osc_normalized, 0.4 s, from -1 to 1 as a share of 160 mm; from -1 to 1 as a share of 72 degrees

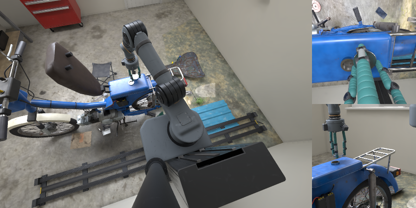R 628 151 42, 0 1 -100, 64 -76 0, 58. Camera -4 153 852, 38 -11 -92, -28 -96 0

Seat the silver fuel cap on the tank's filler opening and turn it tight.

[-0.004, 0.008, 0.004, 0.000, 0.000, 0.000, 0.28]
